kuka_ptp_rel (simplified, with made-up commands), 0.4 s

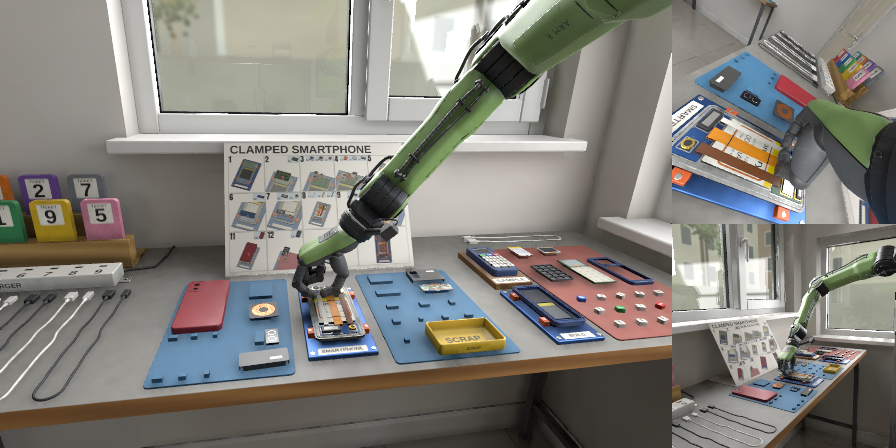R joints -49 73 87 -1 77, 305 -531 19, 5 -1 -100, 99 -9 5, 0, tips 18 36 106, 19 54 109, 6 45 63, -10 43 56. Torso joints 737. Base. Camera 383 94 375, -16 -93 -32, -99 17 2

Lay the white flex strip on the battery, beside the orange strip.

PTP_REL {A1 0.02, A2 -0.05, A3 -0.11, A4 0.10, A5 -0.05}
GRIP(6.8)
SET_thumb({thumb_x -0.2, thumb_y -4.5, thumb_z 0.0})
SET_index({index_x -0.6, index_y 3.1, index_z 0.0})
